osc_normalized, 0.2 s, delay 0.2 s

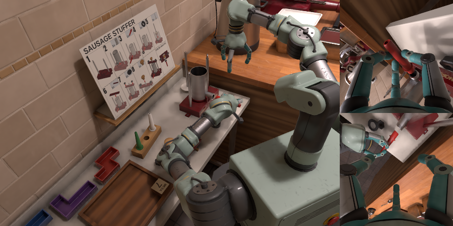R 639 -223 264, 0 0 -100, 67 -74 0, 104, tips 0 -60 147, 52 30 147, -52 30 147. L 587 -196 81, 58 -61 -54, -27 48 -84, 19, tips 0 21 146, 13 -10 144, -11 -10 144. Base. Camera -218 365 921, 70 -22 -68, -38 -92 -10

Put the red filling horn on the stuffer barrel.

[0.000, 0.000, 0.000, 0.000, 0.000, 0.000, -0.48, 0.000, 0.000, 0.000, 0.000, 0.000, 0.000, 0.000, 0.000, 0.000, 0.000, 0.002, 0.000, 0.000, 0.000, 0.000, 0.94, 0.000, 0.000, 0.000, 0.000, 0.011, 0.003, 0.000, 0.000, 0.000, 0.000, 0.000, 0.000]
